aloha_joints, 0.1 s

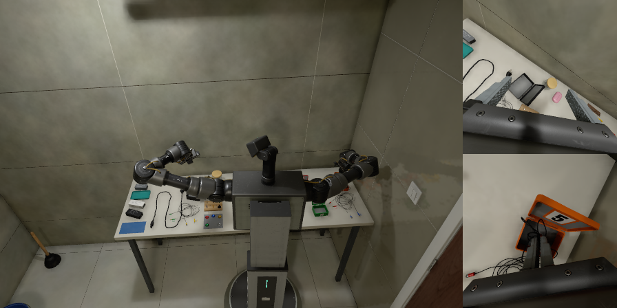R joints 91 62 -116 81 -57 -5 -110, 534 -566 853, 18 -10 -98, 62 -76 19, 5. L joints 21 113 3 143 -63 -5 -7, 410 462 1180, 68 5 -73, 34 -90 26, 110. Torso joints 754. Base. Camera -1006 103 2318, 79 5 -61, 4 -100 -4
[0.361, 1.975, 0.045, 2.503, -1.098, -0.084, -0.121, 1.00, 1.580, 1.079, -2.018, 1.412, -0.999, -0.085, -1.912, 0.04, 0.754, 0.000, 0.000, 0.000]

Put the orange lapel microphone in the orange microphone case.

[0.361, 1.975, 0.045, 2.503, -1.097, -0.084, -0.121, 1.00, 1.532, 1.083, -1.959, 1.393, -1.010, -0.092, -1.633, 0.05, 0.754, 0.000, 0.000, 0.000]
